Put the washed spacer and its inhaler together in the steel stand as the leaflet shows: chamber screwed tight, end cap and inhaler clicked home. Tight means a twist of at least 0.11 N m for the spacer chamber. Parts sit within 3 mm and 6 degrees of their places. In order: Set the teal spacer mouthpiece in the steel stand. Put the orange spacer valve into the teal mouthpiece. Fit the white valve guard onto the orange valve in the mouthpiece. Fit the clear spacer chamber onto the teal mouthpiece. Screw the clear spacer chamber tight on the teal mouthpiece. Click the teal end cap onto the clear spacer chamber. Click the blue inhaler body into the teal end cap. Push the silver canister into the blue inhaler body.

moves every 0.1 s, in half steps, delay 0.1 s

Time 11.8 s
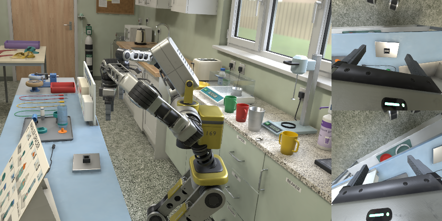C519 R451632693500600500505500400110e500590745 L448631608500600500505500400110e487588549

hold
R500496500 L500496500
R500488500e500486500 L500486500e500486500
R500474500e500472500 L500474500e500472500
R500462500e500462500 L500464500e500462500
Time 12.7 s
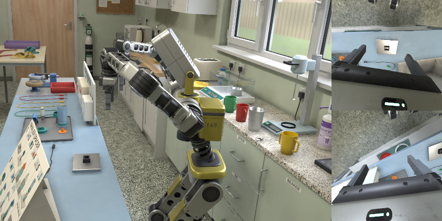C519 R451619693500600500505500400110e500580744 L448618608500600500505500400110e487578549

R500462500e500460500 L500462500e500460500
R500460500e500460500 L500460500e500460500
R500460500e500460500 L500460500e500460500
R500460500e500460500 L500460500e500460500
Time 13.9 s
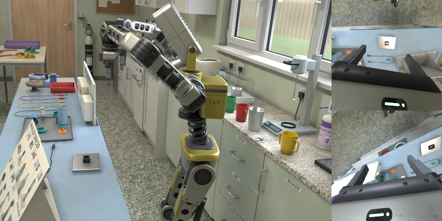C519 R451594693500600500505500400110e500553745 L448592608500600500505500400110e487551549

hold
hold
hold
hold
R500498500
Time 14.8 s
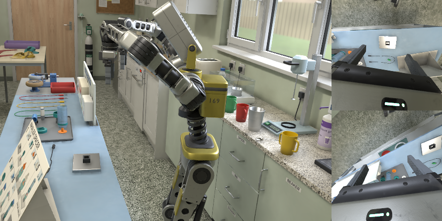C519 R452593695500600500502500400110e501552745 L448592611500600500503500400110e486550550

R500500502 B500500466
B500500460
B500500453
B500500447
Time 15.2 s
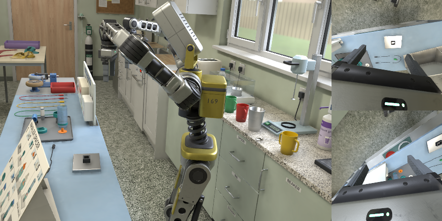C519 R459593705500600500491500400110e512552749 L445592622500600500491500400110e477550556

L500500502 B500500442
R502500501 B500500437
B500500432
B500500428
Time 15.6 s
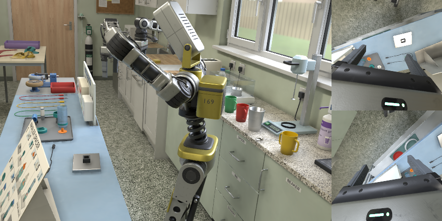C519 R474593720500600500473500404110e533552753 L444592641500600500473500404110e463549570

B500500425
B500500423
B500500421
B500500419
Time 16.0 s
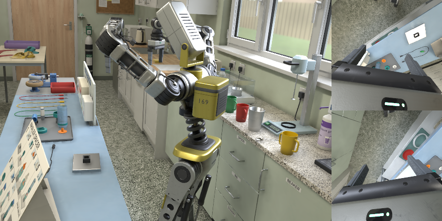C519 R495593735500600500451500413110e560552753 L447592664500600500451500413110e450550590

B500500418
B500500419
B500500420
L500500500 B500500421
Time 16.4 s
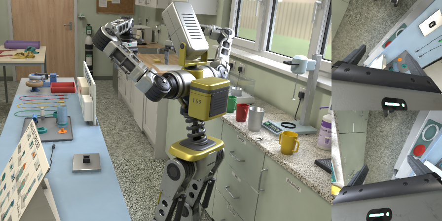C519 R521593744500600500431500428110e589552746 L457592688500600500431500428110e441549616

B500500423
B500500426
B500500430
B500500434
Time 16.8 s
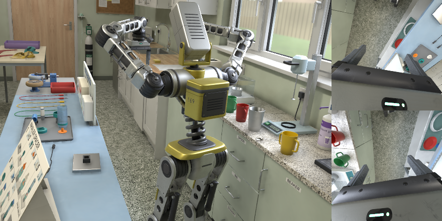C519 R546593747500600500416500446110e613552732 L471592707500600500416500446110e439550641

B500500438
B500500444
B500500450
R498500500 B500500456
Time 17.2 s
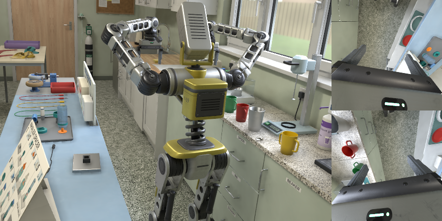C519 R567593745500600500407500463110e630552717 L485592720500600500407500463110e441549661

B500500462
B500500469
B500500476
L498500499 B500500484
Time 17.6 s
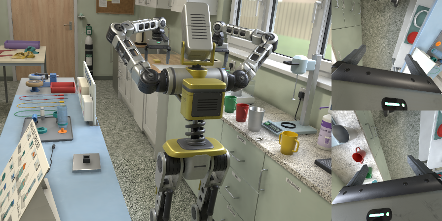C519 R578593742500600500404500473110e639552706 L495592726500600500404500473110e445549674

R498500500 B500500491
B502500499
B509500510
B520500521
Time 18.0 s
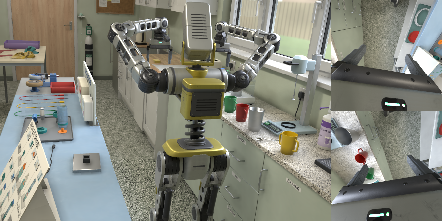C519 R580593741500600500403500475110e640552704 L496592727500600500403500475110e446550677

R497500505 L497502505 B531501531
R495502505 L495502505 B541502541
B549502549
B555502556
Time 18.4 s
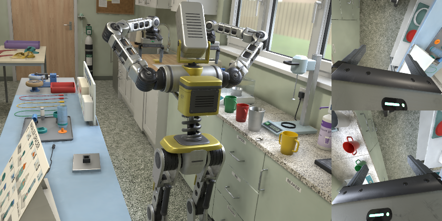C519 R564593759500600500406500465110e630552724 L482592735500600500407500465110e439550680

R499500502 B560503561
B564504565
B565504566
B564504565
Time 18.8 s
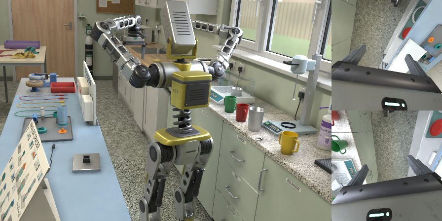C519 R531593786500600500415500447110e604552764 L455592748500600500415500447110e424550684

B561504562
B556504558
B550503552
B543502544
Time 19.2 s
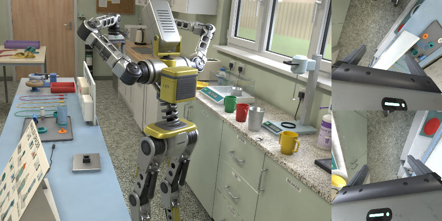C519 R494593806500600500426500432110e569552798 L427592754500600500426500432110e408550686

B534501534
B523500524
B512500513
R506498499 L506498499
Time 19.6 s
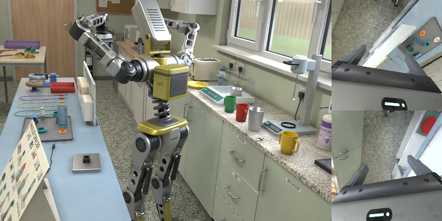C519 R474594814500600500433500426110e546552815 L412592755500600500433500425110e399550685

hold
R504500499
hold
hold
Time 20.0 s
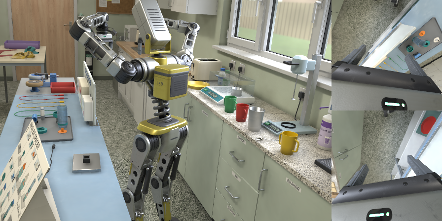C519 R474593813500600500433500426110e545552816 L413592755500600500433500425110e398550685

hold
hold
B500500503
B498500515
B497500531
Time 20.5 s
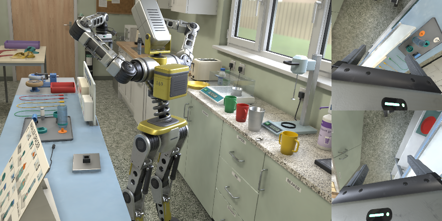C519 R473593813500600500434500425110e545552816 L412592754500600500434500425110e398550685

L499500496 B495500546
R498500499 B494500557
R498500499 B494500564
B494499565
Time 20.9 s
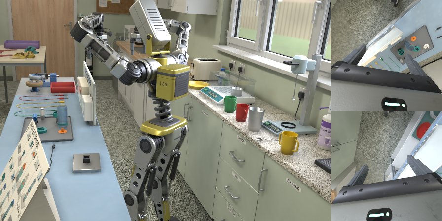C519 R459593806500600500446500416110e532552819 L408592738500600500446500416110e404550670

B494499561
B495500552
B496500539
B498500522
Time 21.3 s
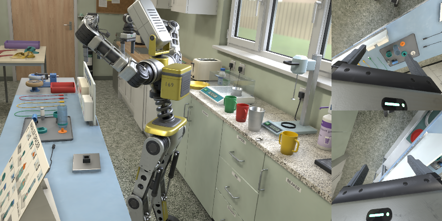C519 R445593795500600500462500408110e512552821 L406592720500600500462500408110e415550651

hold
R503500503 L501500504
hold
hold
